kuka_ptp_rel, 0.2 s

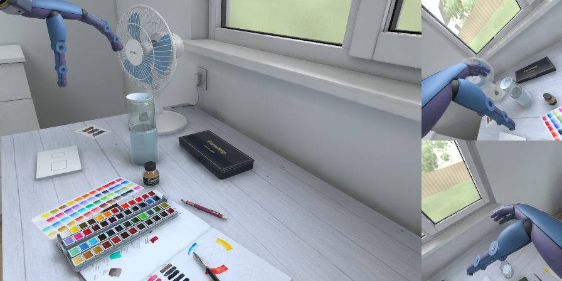R joints 110 47 -67 131 46 -98 148, 662 -104 469, 70 55 -45, 62 -79 0, 116, tips 15 -27 139, 23 111 142, 6 111 142, -11 111 137. L joints 95 81 -64 129 52 -87 67, 634 481 290, 29 12 -95, -87 -38 -31, 116, tips 15 21 141, 24 -129 135, 5 -133 141, -15 -148 125. Torso joints 227. Camera 516 -170 421, 50 75 -44, 84 -54 2

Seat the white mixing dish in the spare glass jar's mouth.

END
